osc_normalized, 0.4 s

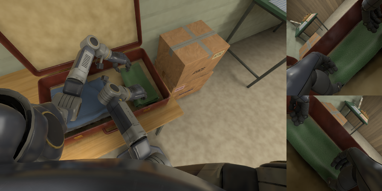R 399 117 852, 3 -3 -100, 77 -64 4, 29, tips 15 25 124, 21 69 126, 4 69 125, -13 69 121, -27 72 110. L 555 230 856, 2 -5 -100, -39 92 -5, 29, tips 15 -25 124, 21 -69 125, 4 -69 125, -12 -70 122, -27 -71 109. Base. Head 11 63. Camera 95 15 1497, 44 9 -89, 20 -98 0

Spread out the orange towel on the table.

[-0.045, 0.066, 0.015, 0.068, 0.083, -0.002, 0.37, 0.000, 0.000, 0.000, 0.000, 0.000, 0.000, 0.000, 0.000, 0.000, 0.000, 0.000, 0.000, 0.000, 0.000, 0.000, -0.048, 0.070, 0.012, 0.099, 0.051, 0.001, 0.37, 0.000, 0.000, 0.000, 0.000, 0.000, 0.000, 0.000, 0.000, 0.000, 0.000, 0.000, 0.000, 0.000, 0.000, 0.000, 0.000, 0.000, 0.000, 0.000, 0.000]
